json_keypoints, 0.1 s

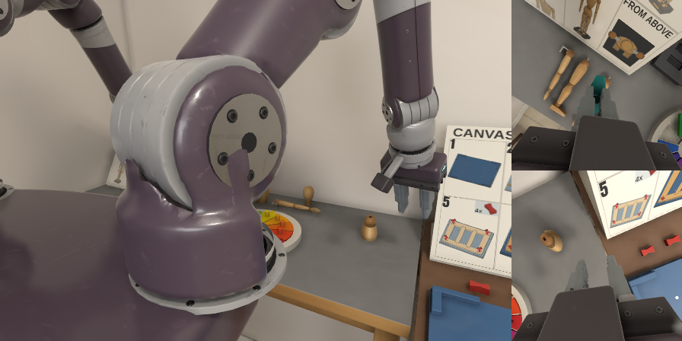R 488 -391 134, 40 -17 -90, -37 -93 1, 31. L 549 284 142, 38 12 -92, 29 -96 -1, 12. Base. Camera -139 -314 383, 89 36 -29, 37 -93 -2
{"right": {"points": [439.5, -370.8, 242.0, 497.4, -366.8, 133.8, 478.5, -414.7, 134.2]}, "left": {"points": [503.0, 268.6, 251.5, 553.3, 268.4, 141.4, 544.2, 298.7, 141.7]}, "base": [0.0, 0.0, 0.000]}

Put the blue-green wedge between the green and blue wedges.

{"right": {"points": [439.7, -370.4, 242.0, 497.6, -366.6, 133.9, 478.7, -414.4, 134.3]}, "left": {"points": [501.6, 250.1, 254.2, 549.0, 246.8, 143.6, 546.6, 266.6, 143.8]}}
